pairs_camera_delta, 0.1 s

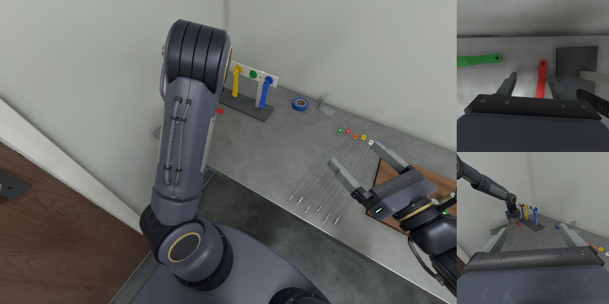R 271 9 427, -39 -72 58, 92 -29 26, 110. L -90 -190 803, -25 36 90, 63 -64 44, 67. Camera 579, 0 -57 -82

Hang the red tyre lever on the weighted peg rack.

R: position x=+0 y=+0 z=+0 rotation rx=+0.1 ry=+0.0 rz=+0.0 | L: position x=-3 y=+3 z=+7 rotation rx=+0.1 ry=+0.1 rz=+0.0
